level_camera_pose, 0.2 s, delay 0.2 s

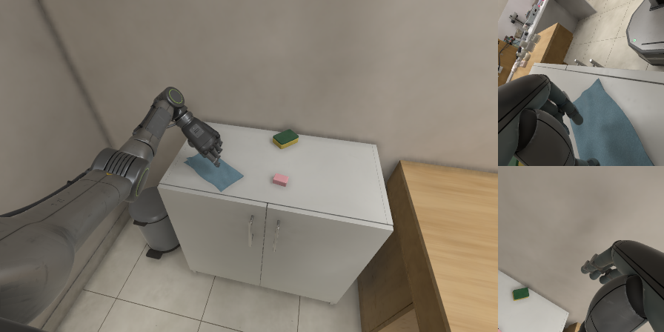R 179 -117 546, 0 100 0, 22 0 98, 114, tips 18 -13 147, 25 124 148, 5 125 149, -15 125 145, -33 123 122. L -143 632 669, 20 95 22, -72 -1 69, 33, tips 17 -20 148, 18 -92 149, 7 -52 88, -11 -48 78, -25 -46 71. Head 13 45. Camera 681, 0 71 71, 100 0 0
R545471387500600500522500598114t500500500i500500500m500500500r500500500l500500500 L464658417520595522428499569033t500500500i500500500m500500500r500500500l500500500 E500500

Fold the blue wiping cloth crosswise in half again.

L465664416521595523428499569033m500500501
